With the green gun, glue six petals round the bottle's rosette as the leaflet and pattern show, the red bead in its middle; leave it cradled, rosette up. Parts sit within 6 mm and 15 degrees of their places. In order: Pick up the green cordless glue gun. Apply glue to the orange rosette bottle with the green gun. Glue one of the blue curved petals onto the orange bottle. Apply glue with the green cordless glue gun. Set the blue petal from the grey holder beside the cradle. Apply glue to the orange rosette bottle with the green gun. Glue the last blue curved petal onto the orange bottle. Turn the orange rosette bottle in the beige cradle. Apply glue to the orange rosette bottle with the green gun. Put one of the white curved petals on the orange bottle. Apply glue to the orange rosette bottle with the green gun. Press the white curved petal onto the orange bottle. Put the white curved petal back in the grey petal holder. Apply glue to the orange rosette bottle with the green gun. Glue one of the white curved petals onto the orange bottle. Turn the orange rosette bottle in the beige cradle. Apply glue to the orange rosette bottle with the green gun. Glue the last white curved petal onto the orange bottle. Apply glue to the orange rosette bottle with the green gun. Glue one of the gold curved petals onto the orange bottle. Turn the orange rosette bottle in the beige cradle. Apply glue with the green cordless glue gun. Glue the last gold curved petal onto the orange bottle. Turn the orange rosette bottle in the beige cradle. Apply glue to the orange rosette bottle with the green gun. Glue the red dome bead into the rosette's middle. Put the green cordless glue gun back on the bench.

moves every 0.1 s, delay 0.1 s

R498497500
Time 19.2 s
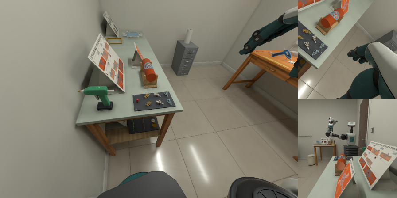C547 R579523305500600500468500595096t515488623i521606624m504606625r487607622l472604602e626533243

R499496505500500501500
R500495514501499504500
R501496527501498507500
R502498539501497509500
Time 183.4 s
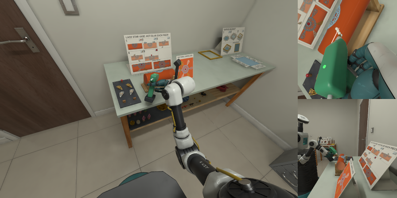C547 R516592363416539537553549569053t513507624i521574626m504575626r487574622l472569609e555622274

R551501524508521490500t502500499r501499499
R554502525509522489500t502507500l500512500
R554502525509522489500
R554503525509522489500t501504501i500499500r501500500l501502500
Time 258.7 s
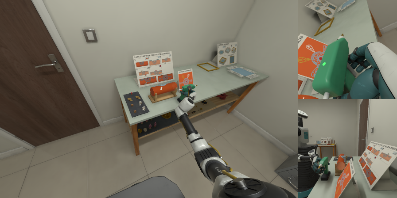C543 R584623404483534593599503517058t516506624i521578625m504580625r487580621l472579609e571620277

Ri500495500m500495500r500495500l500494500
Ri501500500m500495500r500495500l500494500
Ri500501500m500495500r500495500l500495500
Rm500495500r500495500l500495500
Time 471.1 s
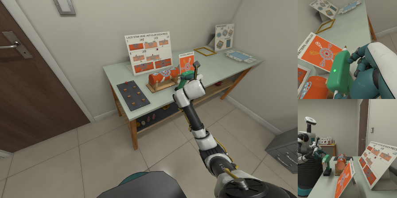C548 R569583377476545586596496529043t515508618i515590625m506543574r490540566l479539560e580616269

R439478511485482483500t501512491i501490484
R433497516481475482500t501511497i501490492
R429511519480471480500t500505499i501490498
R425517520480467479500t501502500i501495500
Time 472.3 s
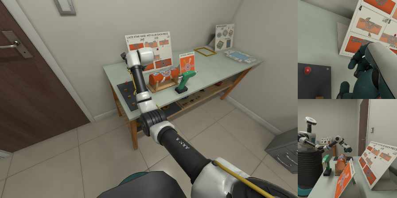C548 R486599393487599506483492598015t517526606i517568607m506543574r490540566l479539559e513591297

R457532503501474490500
R474526501501484494500
R489516500501492497500
R498508500
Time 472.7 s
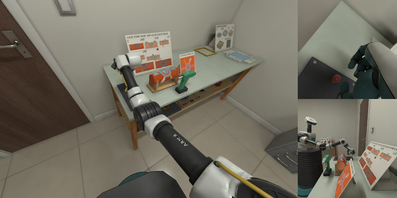C548 R471610394499600502452498588015t517526607i517569608m506543574r490540567l479539560e507581298

hold
hold
hold
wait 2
R500502500499500499500
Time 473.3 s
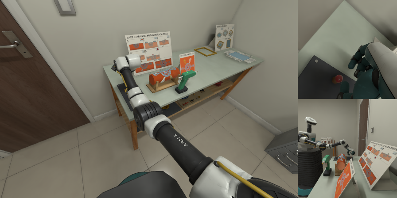C548 R471612394499600503451497587015t517526607i517569608m506543574r490540567l479539560e507581298

R500507502497500499500
R501512504495500498500
R501516504493500497500t500502500i500498500
R501516504494500497500t500502499i500498499r500500499l500500499
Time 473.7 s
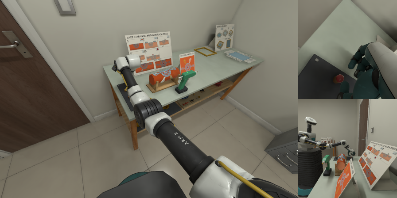C548 R471615396500600499451501587015t517526607i517569608m506543574r490540567l479539560e508577300

R502512501496500498500t500501500i500499500
R502506498t500501499i500499499e500469506
R502503496t500502500i500498500m500500497r500501498l501500498
Rr500500497l501500497
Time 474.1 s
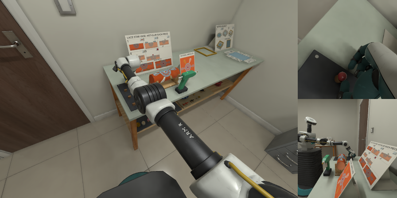C548 R471620397503600492451508587013t518527605i517567607m506543574r490540566l478539559e508561305

Rm500500497r500500497
Rt499500502i500500501m500500501r499500500l500500501
Rt499497502i500503501m500500503r500500502
R500500498501500500500t499496502i500503500e500515498
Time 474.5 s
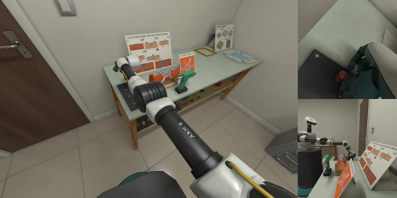C547 R471620397503600492451508587011t518528605i517566608m506543572r490540563l479539557e508561305

R500496497503500501500t498496502r500500502l500500502
R500492495504500502500t498496502
R500489492506500502500
R498488492506500502500t500500499
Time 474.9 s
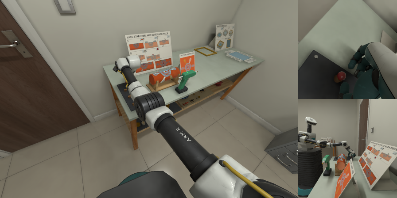C548 R472618397501600496451504587017t516524607i517568608m506543574r490540566l479539560e508572302

R497491491505500502500t501502499
R498494494503500502500
R499497496
hold
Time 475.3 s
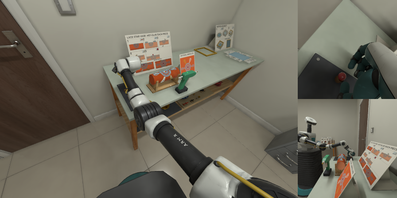C548 R471616395499600502451497587016t517525606i517569608m506543574r490540566l478539560e508582299

hold
R499501499
R499504500t500502499i500498499m500500498r500500498l500500499
R499505500t500502500i500498500m500501500r501500500l501500500
R499505500t500501500i500498500m500500499r500500499l501500499
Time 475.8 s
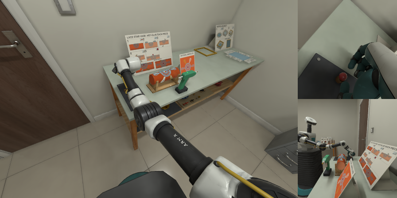C548 R470616395499600502451497587015t517526606i517568607m506543574r490540566l478539559e508582299

R499502499501500500500t500501501i500499501m500500501r500500501l500500501
Rt500501500i500498500m499500500r499500500l500500499
Rt500499500i500500501m500500501r500500501l500500501
Rt500502499i500498499m500500499r500500499l500500499
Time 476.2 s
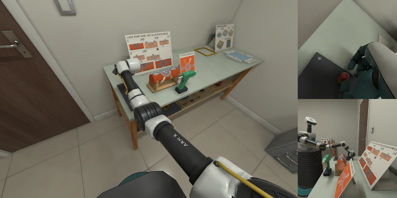C548 R470618395499600503451497587012t517528607i517566608m506543573r490540566l479539559e508582298

Rt500504500i500495500m500500501r500500501l500500501
hold
Rt500504500i500495500r500500501
Ri501495500
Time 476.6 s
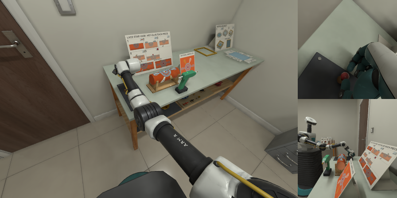C548 R470618395499600503451497587006t517531606i518562608m506543574r490540566l478539560e508582298

Ri501495500
Rt500502500i500495500
Rt501499500i500499499
Rt501501499i500498498m500500498r500500498l501500498
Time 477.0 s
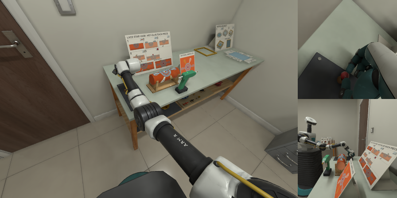C548 R470618395499600503451497587003t517533607i518558609m506543574r490540566l478539560e508582298

Rm500500497r500500497
Rt500503499i500497500m500500497r500500497l501500497
Rm500500497r500500497
Ri501497499m500500497l500500498
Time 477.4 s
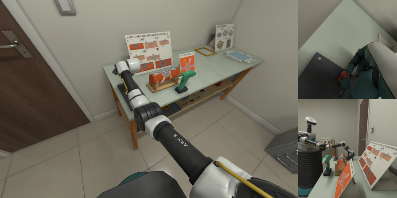C548 R470618395499600503451497587003t518533606i518558608m506543571r490540563l479539557e508582298

Rr500501498l500501498
hold
hold
R500499498
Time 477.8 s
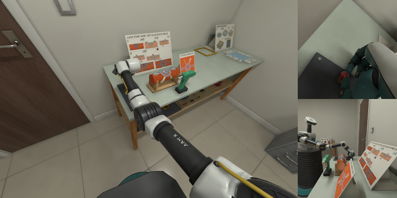C548 R470618395499600503451497587003t518533607i519558608m506543569r490541561l479541555e508582298

hold
R500500498
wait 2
R500496498
R502490499
R509478501
R520466502499501500500
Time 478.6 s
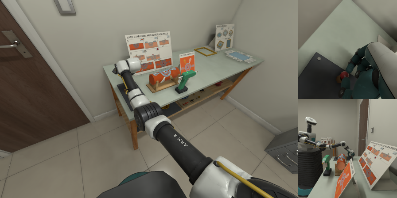C548 R471616395499600503451497587003t518533607i519558608m506543569r490541561l479541555e508582298

R536458505
R551454507499501500500
R562457508499501501500
R568460507
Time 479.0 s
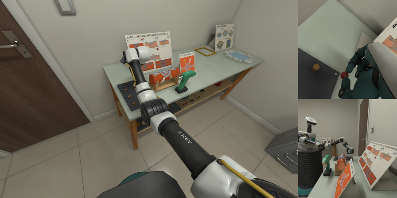C548 R486601398498600502452498588003t518533607i519558608m506543569r490541561l479541555e514580302

R571466505
R573471503
R574480501500499499500
R572487500
